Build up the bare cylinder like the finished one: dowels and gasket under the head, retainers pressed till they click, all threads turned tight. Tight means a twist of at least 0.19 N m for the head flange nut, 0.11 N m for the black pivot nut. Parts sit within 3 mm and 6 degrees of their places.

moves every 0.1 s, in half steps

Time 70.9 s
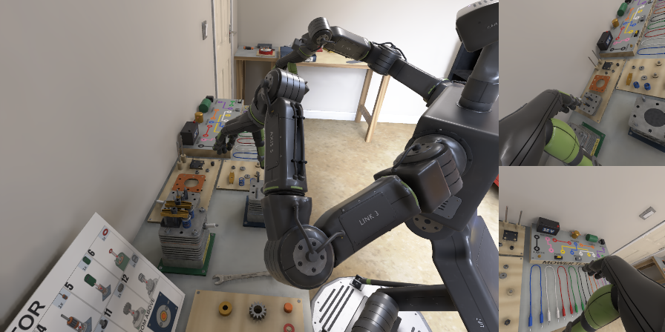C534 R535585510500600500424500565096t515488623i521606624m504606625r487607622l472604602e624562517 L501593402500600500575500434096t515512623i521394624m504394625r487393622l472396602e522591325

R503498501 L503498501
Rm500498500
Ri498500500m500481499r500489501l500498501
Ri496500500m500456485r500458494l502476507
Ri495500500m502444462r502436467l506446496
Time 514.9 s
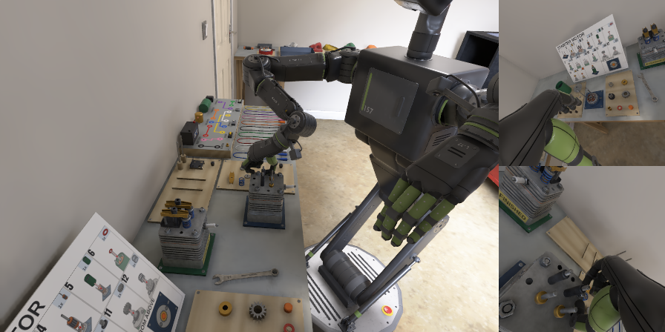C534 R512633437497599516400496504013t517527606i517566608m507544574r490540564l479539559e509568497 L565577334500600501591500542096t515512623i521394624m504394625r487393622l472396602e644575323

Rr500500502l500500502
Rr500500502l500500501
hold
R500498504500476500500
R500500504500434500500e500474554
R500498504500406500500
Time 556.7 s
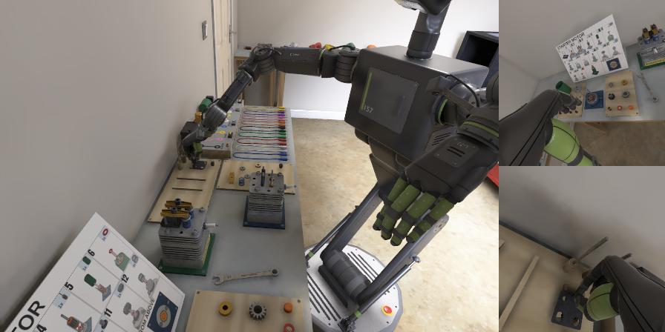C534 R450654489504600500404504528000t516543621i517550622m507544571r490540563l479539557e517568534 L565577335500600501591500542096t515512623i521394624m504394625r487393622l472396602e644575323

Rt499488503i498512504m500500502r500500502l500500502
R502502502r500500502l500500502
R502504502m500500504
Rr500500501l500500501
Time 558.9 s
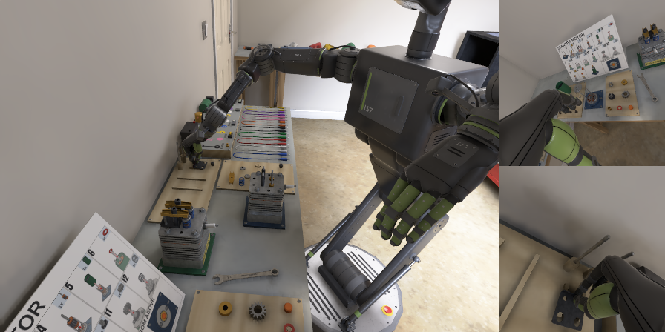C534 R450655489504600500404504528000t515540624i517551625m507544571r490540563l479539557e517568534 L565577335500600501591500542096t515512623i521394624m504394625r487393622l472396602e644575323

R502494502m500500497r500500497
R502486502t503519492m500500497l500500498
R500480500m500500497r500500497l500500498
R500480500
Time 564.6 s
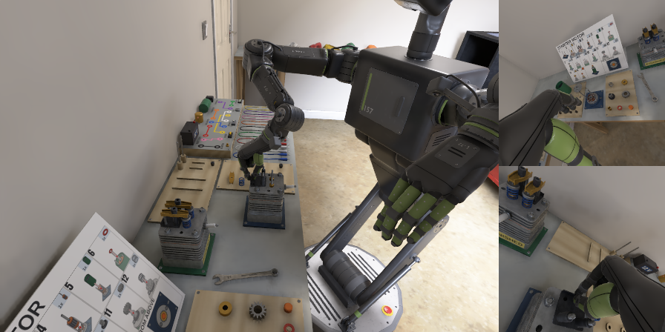C534 R506628428504600496403505524000t515541624i517551625m507545563r490543555l478542551e509556495 L565577334500600501591500542096t515512623i521394624m504394625r487393622l472396602e644575323

Rt504515494i503485493
Rt501505498i501495498
Rt500499500i500501500
Rt500497500i499503500
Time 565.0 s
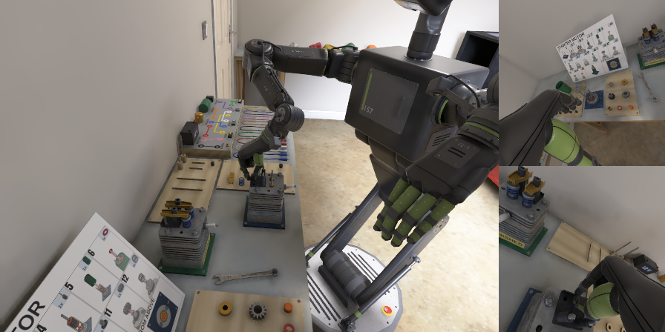C534 R506628428504600496403505524000t514539624i517553626m507545563r490543555l478542551e509556495 L565577334500600501591500542096t515512623i521394624m504394625r487393622l472396602e644575323

Rt500495500i499505500
R502498502t500489500i498512499m500499505r500498504l501498502
Rt500491500i498510500m500499504l500499502
Rt500495500m500499508r500498507l500498505
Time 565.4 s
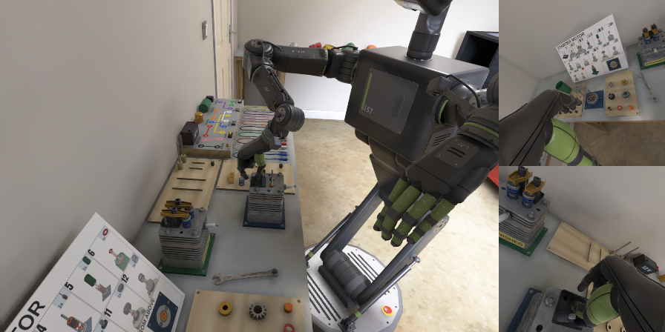C534 R506628428504600496403505524009t514529624i515563625m507544567r490541559l478541553e509556495 L565577334500600501591500542096t515512623i521394624m504394625r487393622l472396602e644575323

Rr500500504
Rm499501504r500500503
R500496502i500499500m499500502r500500502l500500502
R500486502m500500502r500500502
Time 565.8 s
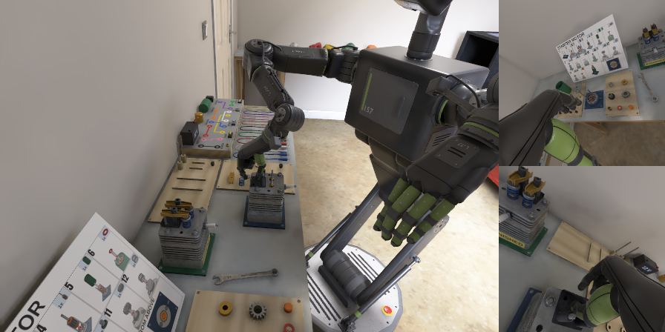C534 R506628428504600496403505524010t515529624i515564625m506543572r490541563l478540557e509556495 L565577334500600501591500542096t515512623i521394624m504394625r487393622l472396602e644575323

R498474504m500500502r500500502l501500502
R498464504m500500502r500500502
R500458504
R502458502m500500501r500499501l500500501
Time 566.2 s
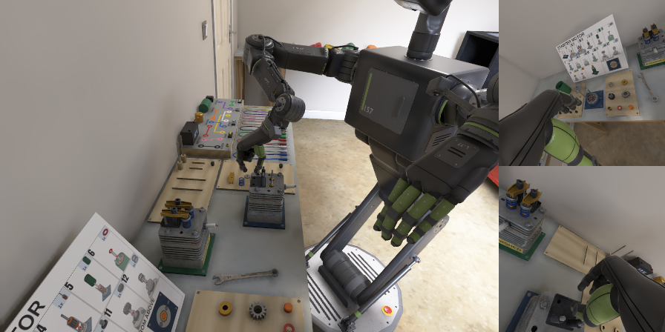C534 R505620428504600496403505524009t515529624i515564625m506543574r490541565l479539559e510552496 L565577334500600501591500542096t515512623i521394624m504394625r487393622l472396602e644575323

R502462502
R500476502
hold
hold
hold
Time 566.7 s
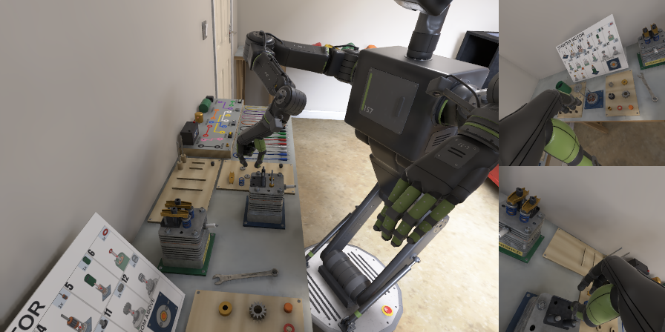C534 R505616428504600496403505524009t515529624i515564625m506543574r490540566l479539559e510550497 L565577334500600501591500542096t515512623i521394624m504394625r487393622l472396602e644575323

hold
R502498504
hold
R500498504
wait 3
R496482508i500501500e502486506
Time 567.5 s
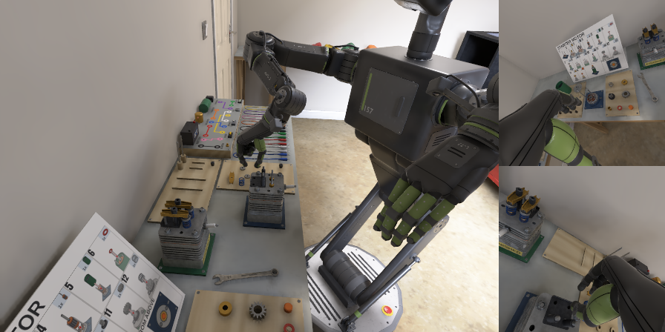C534 R505616428504600496403505524009t515529624i515564625m506543574r490540566l479539559e510550497 L565577334500600501591500542096t515512623i521394624m504394625r487393622l472396602e644575323

R488468514500502500500e503478518
R465474533500506502500e503484532
R444488552502510504500
R426498564502512504500
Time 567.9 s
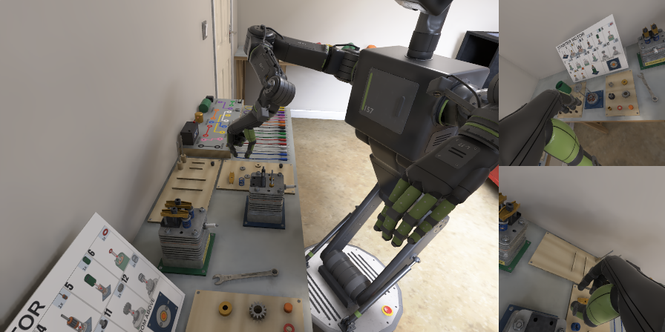C534 R496612436502600497404503529010t515529624i515564625m506543574r490540566l479539559e511547504 L565577334500600501591500542096t515512623i521394624m504394625r487393622l472396602e644575323

R420504569502512504500
R420508571502512504500
R420506571502512506500e508506548
R420506569502512506500e507504538
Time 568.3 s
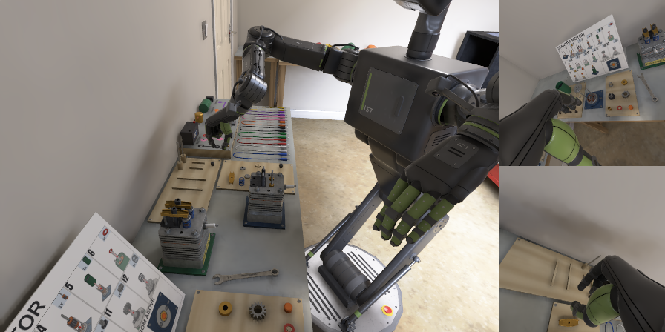C534 R477614451499600499407500538010t515529624i515564625m506543574r490540566l479539559e512549516 L565577335500600501591500542096t515512623i521394624m504394625r487393622l472396602e644575323

R420504569502512506500e507506534
R418506571502514504500e507508532
R418506571502514504500
R420506569502512506500
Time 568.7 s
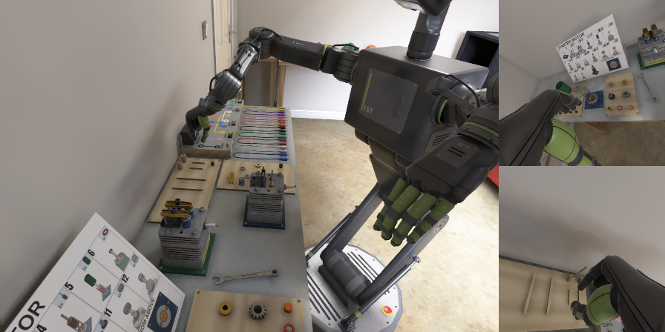C534 R459615466496600501412497547010t515529624i515564625m506543574r490540566l479539559e513551523 L565577335500600501591500542096t515512623i521394624m504394625r487393622l472396602e644575323

R420504569502512506500
R420504569502514506500
R424508566502512506500e498510498
R440518552502510506500e496510490
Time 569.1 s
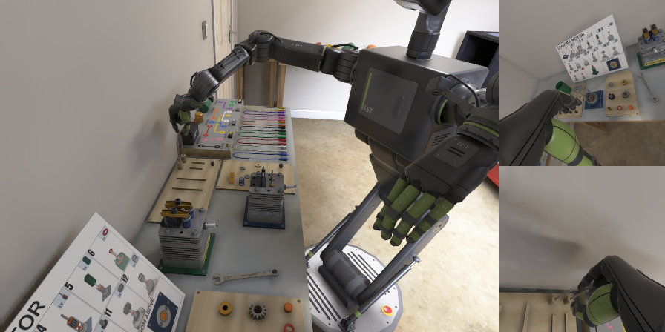C534 R441617480493600503416493554010t515529624i515565625m506543574r490540566l479539559e513554525 L565577335500600501591500542096t515512623i521394624m504394625r487393622l472396602e644575323

R459528535502508504500
R479534519
R494528504
R502516500
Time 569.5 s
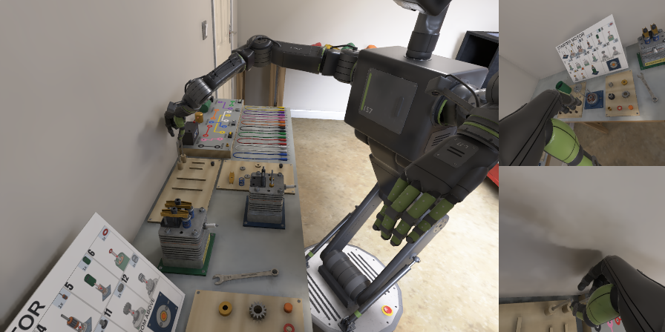C534 R437624483492600504418492557010t515529624i515565625m506543574r490540566l479539559e512557523 L565577335500600501591500542096t515512623i521394624m504394625r487393622l472396602e644575323

R504504500
hold
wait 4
R502496500
hold
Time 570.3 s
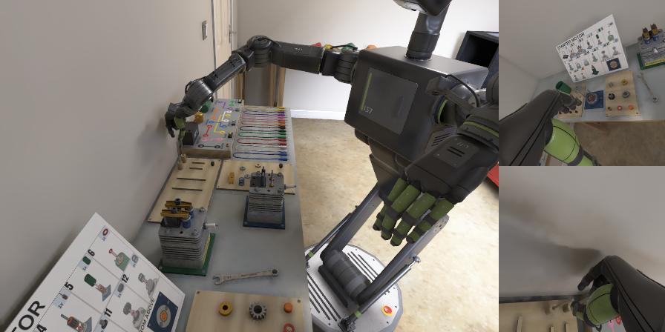C534 R437625483492600504418491557010t515529624i515565625m506543574r490540566l479539559e512558523 L565577335500600501591500542096t515512623i521394624m504394625r487393622l472396602e644575323

hold
hold
R502508500
R502518500502500500500
R500522502
